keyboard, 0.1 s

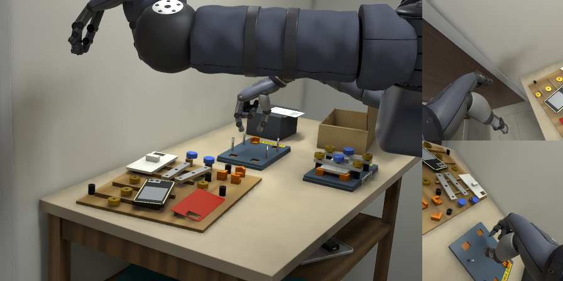R 131 487 1748, 0 100 1, -99 0 14, 18, tips 15 24 124, 15 70 126, 7 44 74, -10 40 66, -22 39 59. L -164 221 1255, 0 100 0, 95 0 -30, 96, tips 15 12 123, 21 -106 124, 4 -106 125, -13 -107 122, -28 -104 102. Base. Camera 578, 2 29 96, 100 -6 0

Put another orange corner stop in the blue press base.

R> a5 s22 q3 x1
